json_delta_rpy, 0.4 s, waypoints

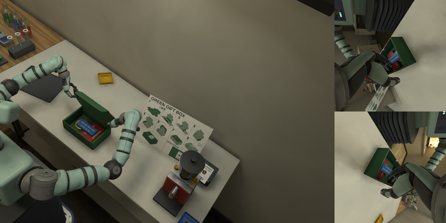R 576 -162 1031, 49 40 -78, -82 52 -24, 30, tips 12 18 104, 18 61 106, 4 61 105. L 573 161 1032, 49 -39 -78, 81 54 24, 31, tips 13 -18 104, 17 -61 105, 4 -61 105. Base. Camera -137 -732 2316, 59 24 -77, 57 -80 19

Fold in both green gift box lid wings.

{"right": {"position": {"x": -0.2, "y": 0.1, "z": 0.1}, "rotation": {"roll": -0.4, "pitch": 0.3, "yaw": -0.7}, "grip": 0.33, "thumb": {"thumb_x": 0.0, "thumb_y": 3.0, "thumb_z": 0.0}, "index": {"index_x": 0.0, "index_y": -4.0, "index_z": 0.0}, "middle": {"middle_x": 0.0, "middle_y": -3.0, "middle_z": 0.0}}, "left": {"position": {"x": 1.3, "y": -1.2, "z": -0.1}, "grip": 0.34, "thumb": {"thumb_x": 0.0, "thumb_y": -3.0, "thumb_z": 0.0}, "index": {"index_x": 0.0, "index_y": 2.0, "index_z": 0.0}, "middle": {"middle_x": 0.0, "middle_y": 2.0, "middle_z": 0.0}}, "base": {"forward": -0.2, "left": 0.7, "turn_left": 0.0}}
